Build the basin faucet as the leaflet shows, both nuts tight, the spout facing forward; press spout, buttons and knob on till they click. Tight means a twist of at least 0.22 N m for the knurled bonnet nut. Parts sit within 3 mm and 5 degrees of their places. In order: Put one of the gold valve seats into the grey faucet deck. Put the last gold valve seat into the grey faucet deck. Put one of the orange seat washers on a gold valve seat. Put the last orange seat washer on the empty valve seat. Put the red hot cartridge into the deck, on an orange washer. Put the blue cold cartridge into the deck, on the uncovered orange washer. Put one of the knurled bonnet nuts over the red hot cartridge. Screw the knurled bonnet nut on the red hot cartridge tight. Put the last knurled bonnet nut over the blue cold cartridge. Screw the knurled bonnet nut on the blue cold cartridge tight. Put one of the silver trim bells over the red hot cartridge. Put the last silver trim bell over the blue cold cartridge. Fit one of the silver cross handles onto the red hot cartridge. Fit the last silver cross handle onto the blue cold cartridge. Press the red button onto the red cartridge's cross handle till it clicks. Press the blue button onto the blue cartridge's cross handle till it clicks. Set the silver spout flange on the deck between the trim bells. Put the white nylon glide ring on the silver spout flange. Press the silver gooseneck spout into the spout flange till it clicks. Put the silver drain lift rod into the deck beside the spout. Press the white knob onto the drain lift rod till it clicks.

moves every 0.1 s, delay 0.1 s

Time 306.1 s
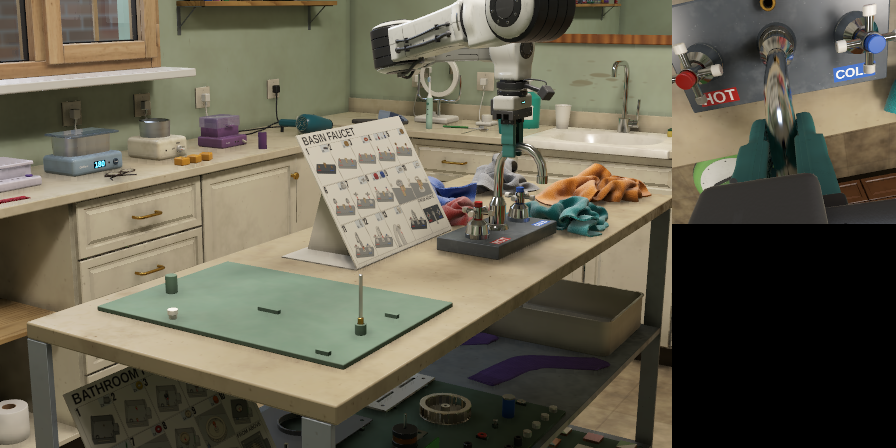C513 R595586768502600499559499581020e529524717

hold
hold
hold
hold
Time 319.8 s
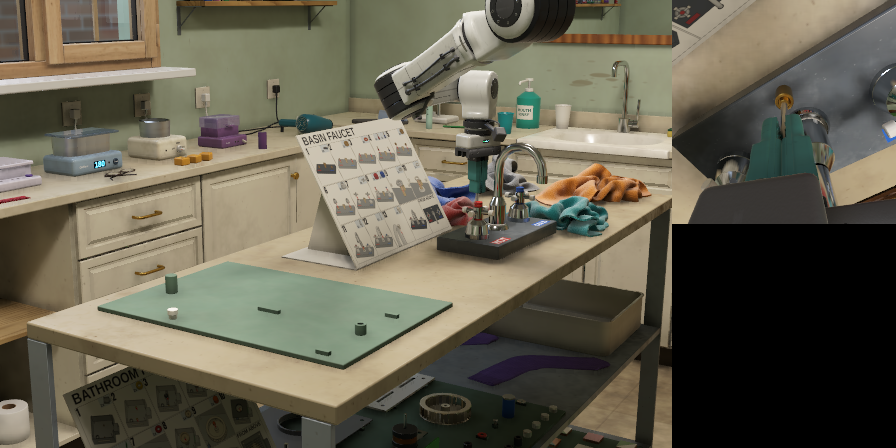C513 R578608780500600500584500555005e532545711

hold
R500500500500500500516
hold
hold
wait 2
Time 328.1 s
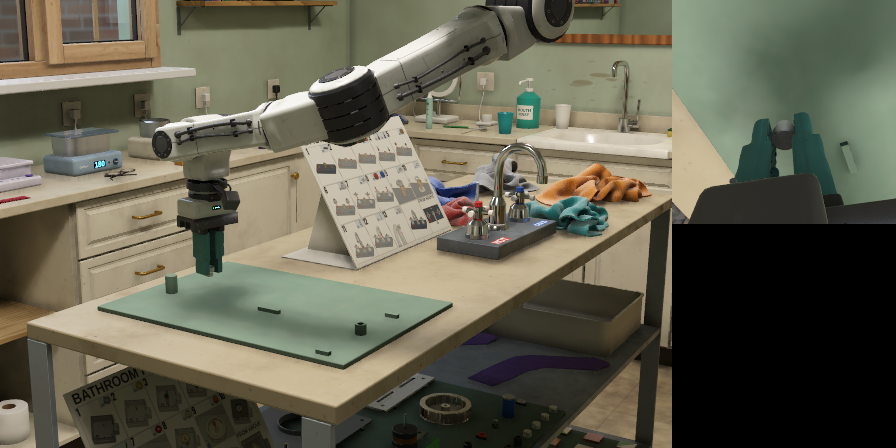C513 R447616649499600500571501570017e505539593

R539489540500502499500
R539489540500502499500e494500509
R539489539500502499500e492500512
R538490539500502500500e492502515
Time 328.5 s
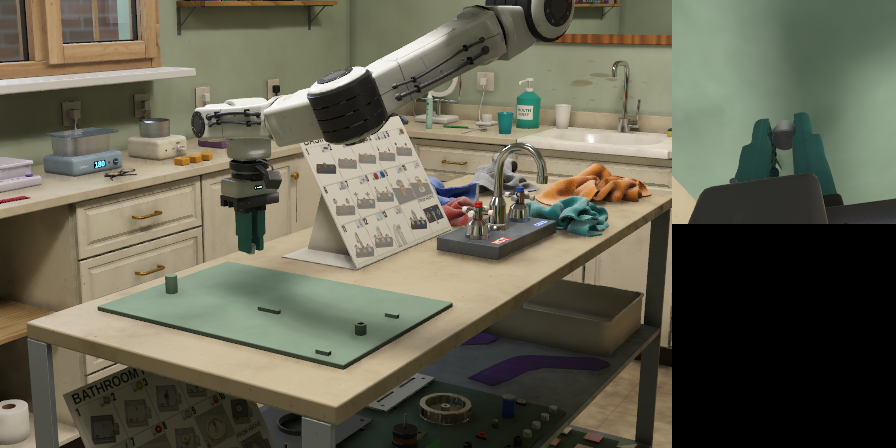C513 R463611666500600500573500568017e504539595

R539491539500502500500e491503519
R539491539500502499500e490503522
R539491539500502499500
R539491539500502500500
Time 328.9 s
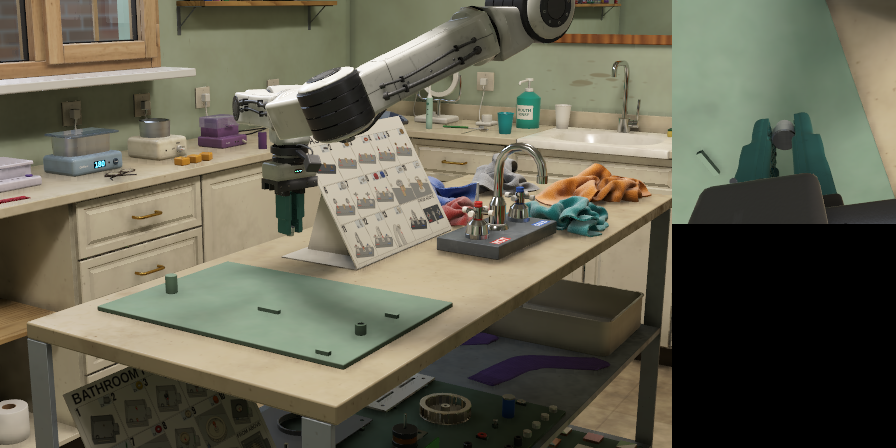C513 R480607683500600499575500566017e500540603

R539491539500502500500
R538491539501502500500e490503536
R539491539501502499500
R539491539500503499500
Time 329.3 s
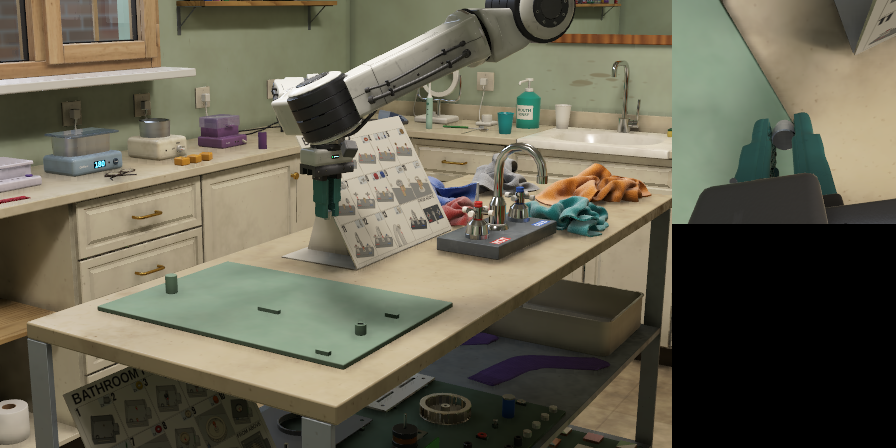C513 R497603700500600500577500564017e495542617

R539492539
R539492539500502500500
R539492539500502500500e499501549
R539493539500502500500e501499549
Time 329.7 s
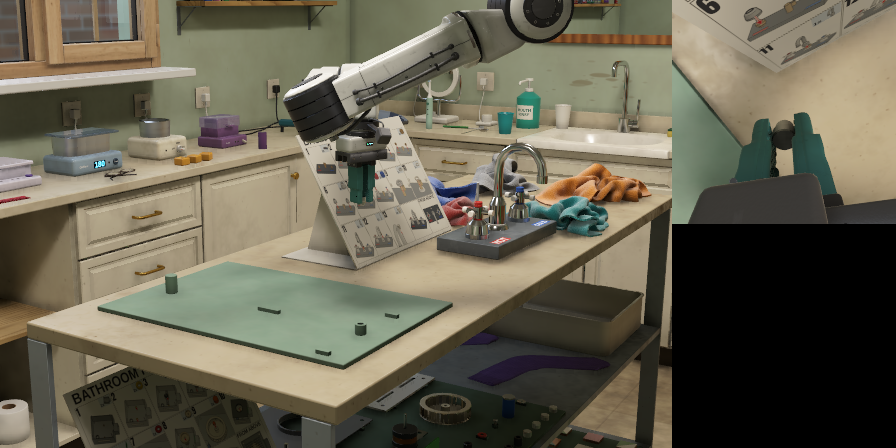C513 R514600717500600500579500561017e493545637

R539493539501502500500e506500551
R539493539501502500500e509500551
R539493539500502500500
R539493539500502500500
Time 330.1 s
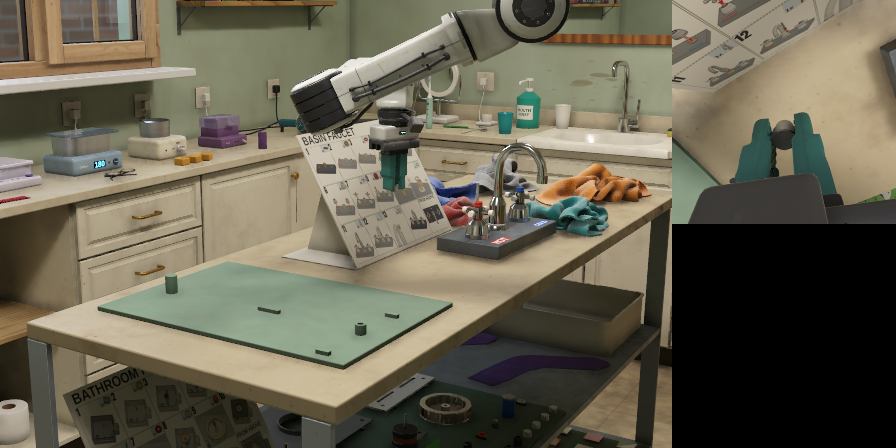C513 R531597734500600500581500559017e495544660

R539493539501502500500
R539494539501502500500e520494548
R538495539501502500500e523492547
R539495539501502500500e527493545
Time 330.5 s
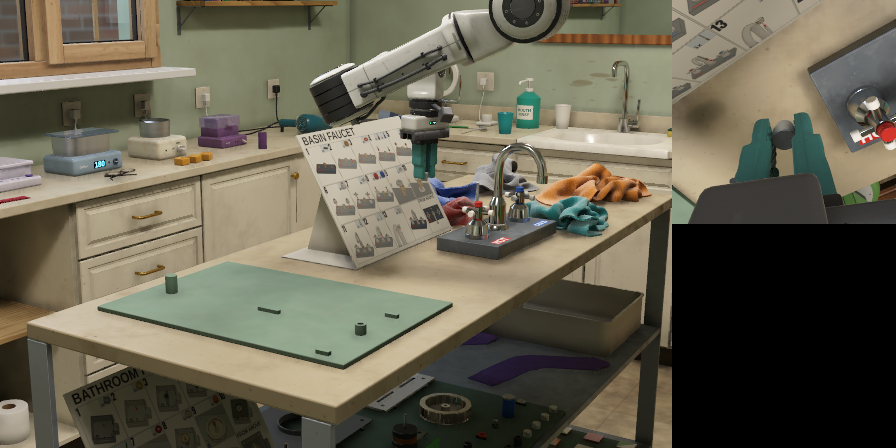C513 R548594751500600500582500557017e503543682

R539496539500502500500e530492544
R539498539500502500500e532492541
R538500538501502500500e534492538
R533504534501502500500
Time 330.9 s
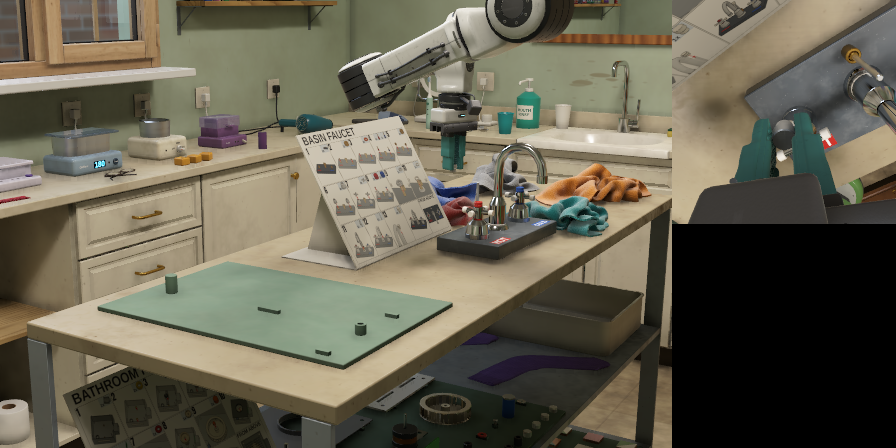C513 R565592768500600499584501554017e516539702

R528508529
R518511519501501500500
R509512510
R502508504
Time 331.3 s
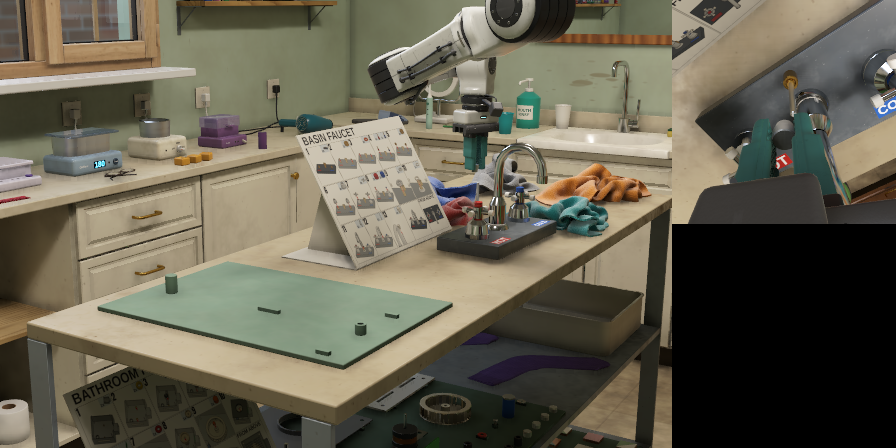C513 R577595780500600499585501552017e530538713

hold
R500500500
hold
hold
R500501498
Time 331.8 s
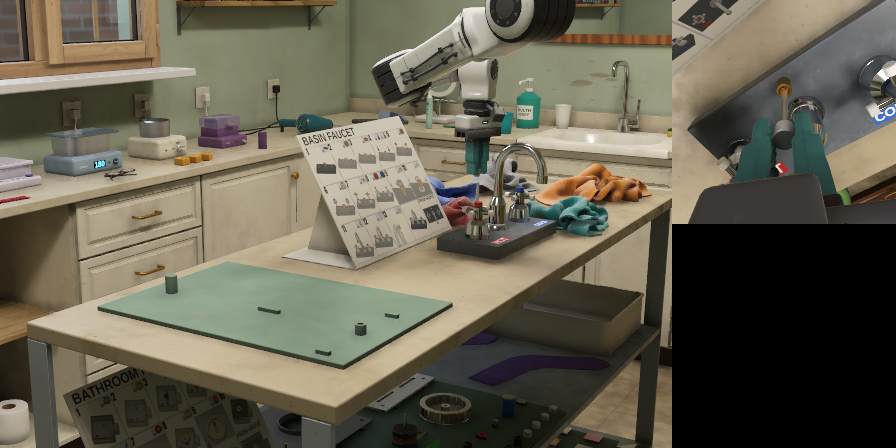C513 R578598781500600500585500552017e531539713

R501503497
R502504497
R503504497
R502503497
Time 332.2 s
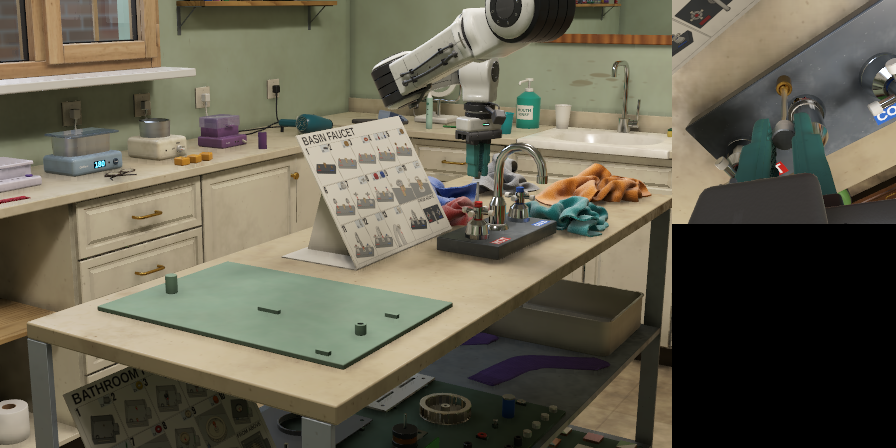C513 R578599780500600500585500552017e531540713

R501503498
R501503499
R500503500
R500503500
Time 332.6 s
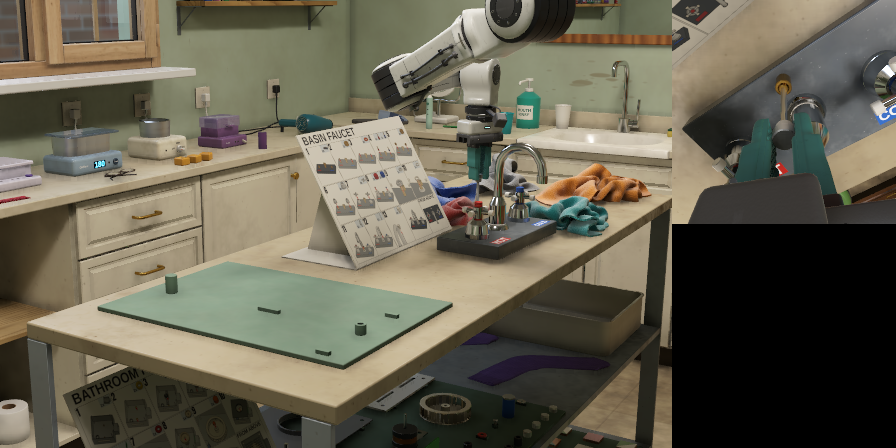C513 R579601779500600500585500552017e531541712

R500503500
R500502500
R500502500
R500503500
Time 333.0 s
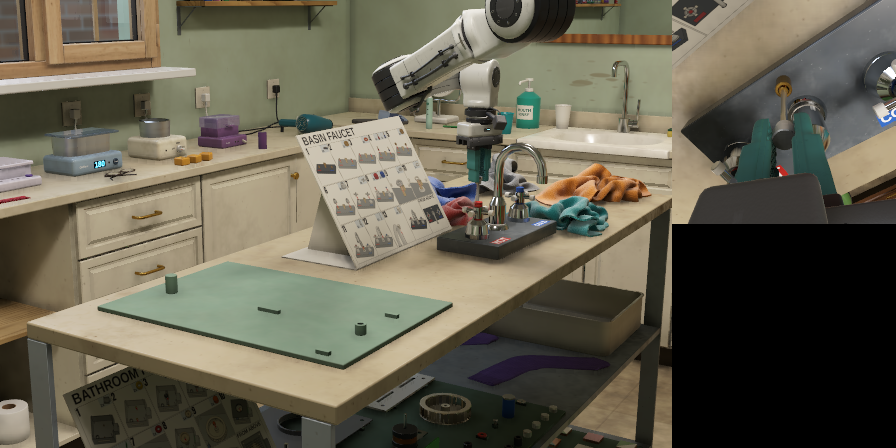C513 R579602780500600500585500552017e531541712

R500503500
R500503500
R500504500
R500505500
R500506499
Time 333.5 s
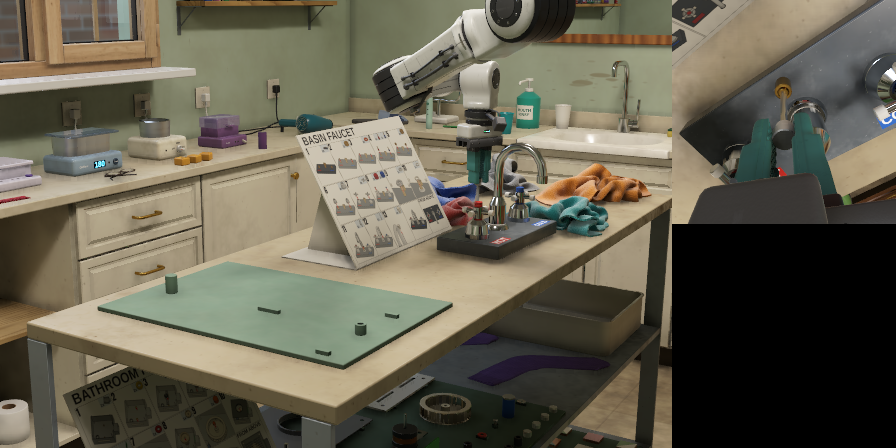C513 R579603780500600500585500552017e531542712

R500507499
R500508499
R500500500
hold
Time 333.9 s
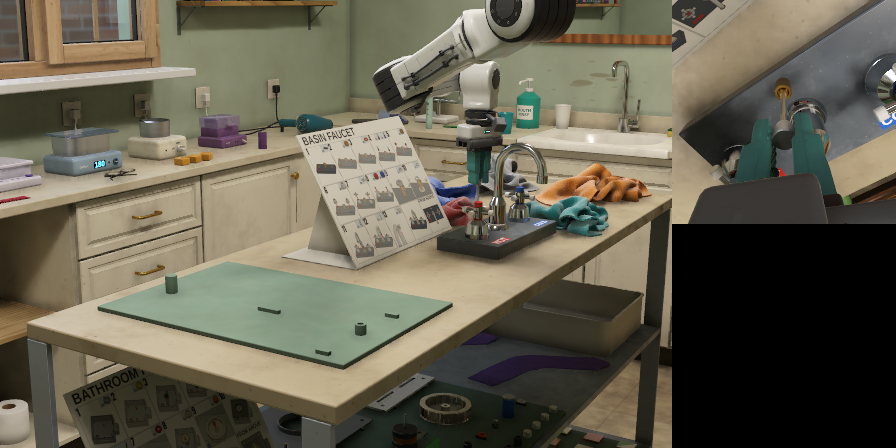C513 R579603780500600500585500552017e531542712

hold
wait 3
R501500499500500500514
hold
hold
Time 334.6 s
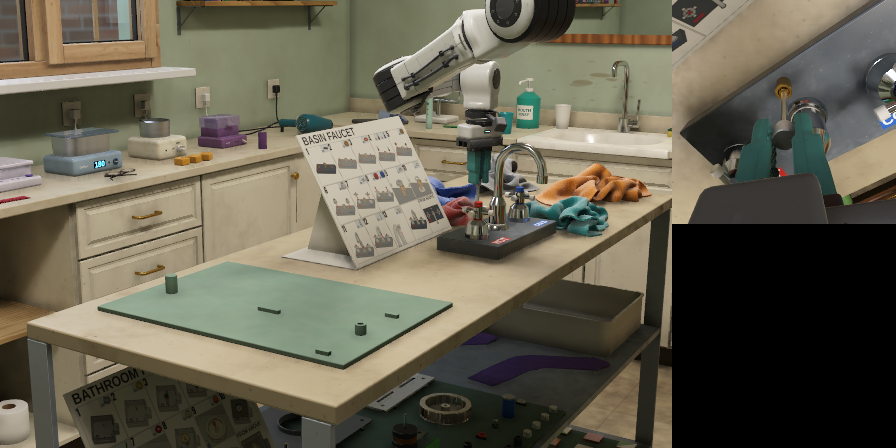C513 R579603780499600500585501552017e531542712

R500500500500500499500
hold
hold
hold
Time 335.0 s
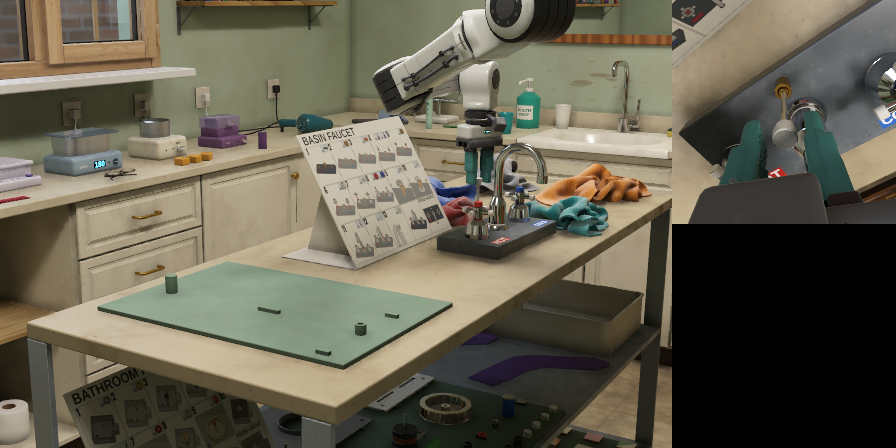C513 R579603780500600500585500552031e531542712

hold
R500492500
R500482499500500500540
R499472497500498500540
R497465494500496500540
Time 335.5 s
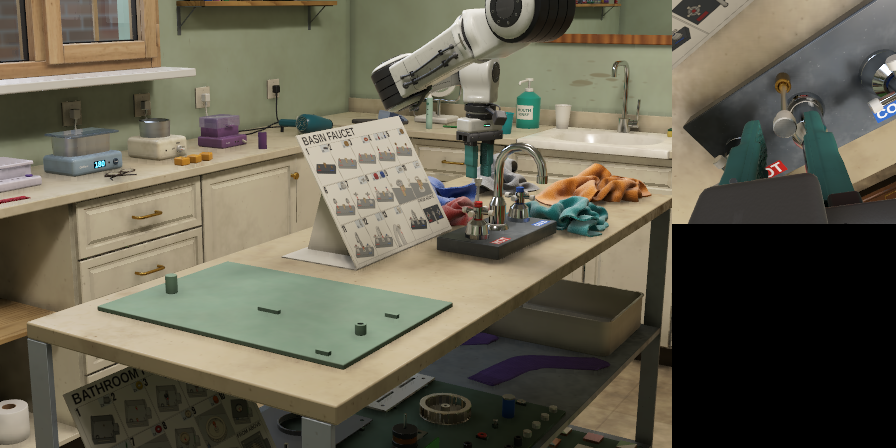C513 R579598779500600500585500552031e531541712

R492461487500495500540e484485496
R487460478500494500540e477485490
R483465469500494500540e471484484
R480472463500494500533e466482478
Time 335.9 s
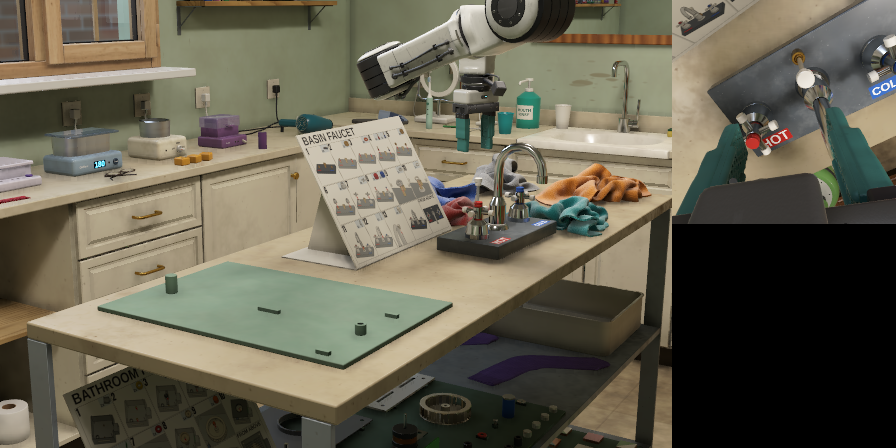C513 R575581772500600501581499559065e524535710

R477480459499494500500e463479473
R476486456499494500500e465484469
R475491455499494500500e465482465
R474495455499494500500e468489461
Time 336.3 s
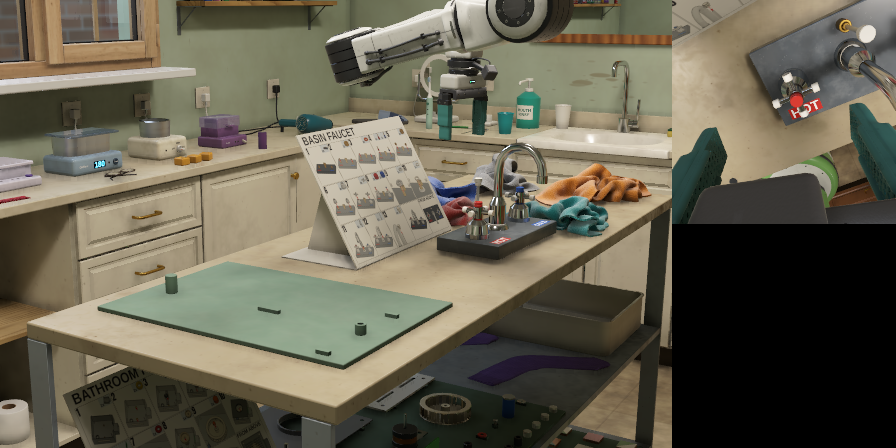C513 R565573754500600501575499566094e508527699

R474499455499493500500e472500457
R476502455499493499500e477506456
R479503460499494499500e481505459
R482503467499494500500e484494466
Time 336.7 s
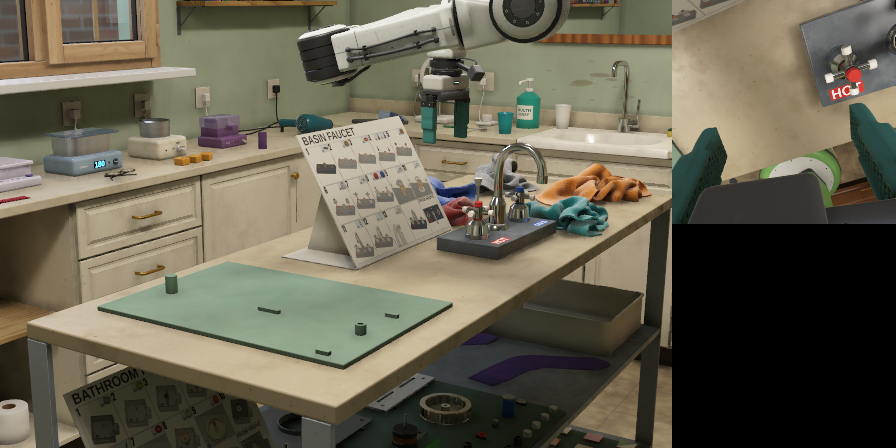C513 R554573735500600501568499573094e496526680

R487501476499495500500e487486475
R491499484499497500500e491488483
R495499492
hold
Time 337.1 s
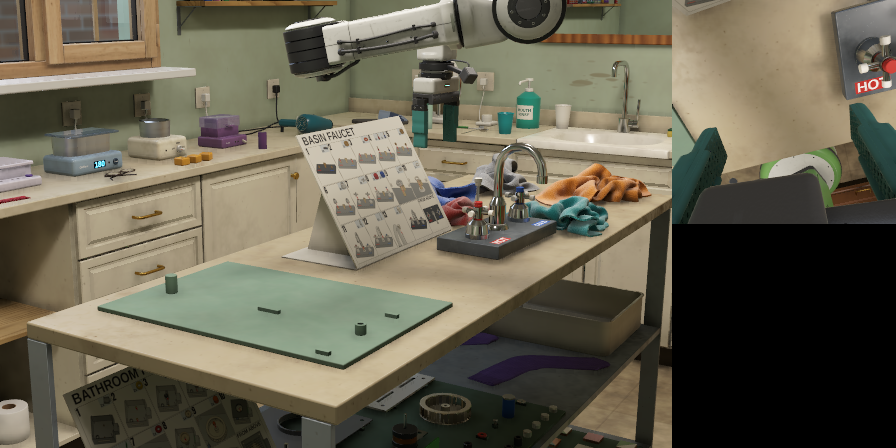C513 R549573726500600500564500577094e490522669

R500500500500500500500
hold
hold
hold
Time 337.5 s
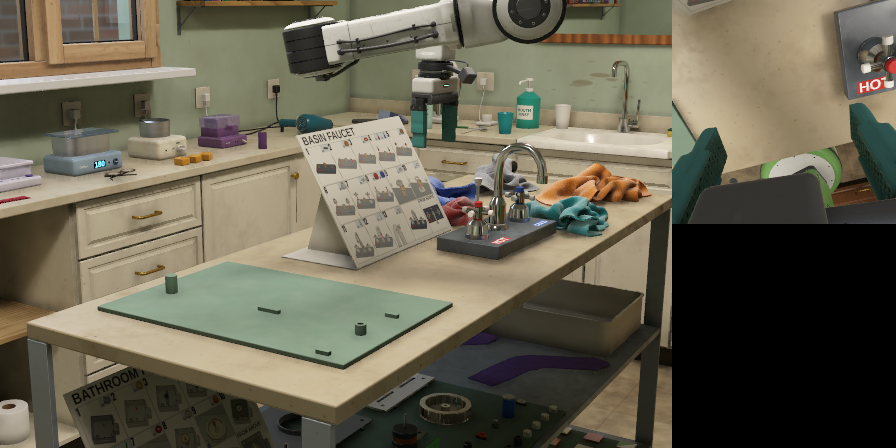C513 R548573726500600500564500577094e490522668

hold
hold
hold
hold
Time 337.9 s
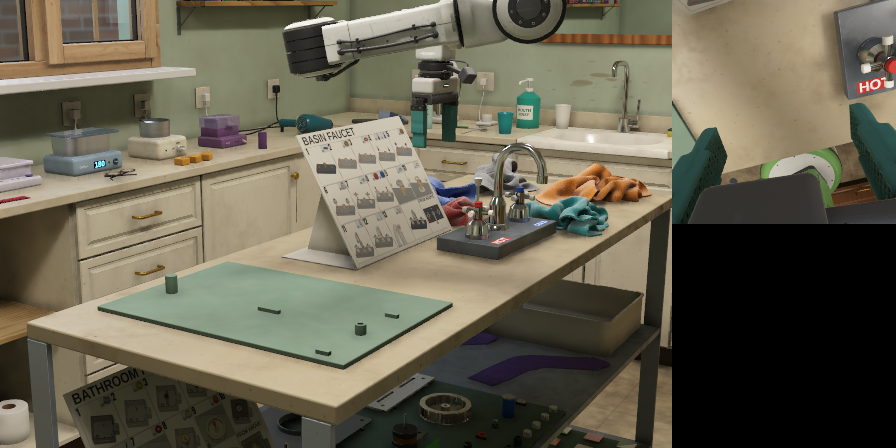C513 R548573726500600500564500577094e490522668

done
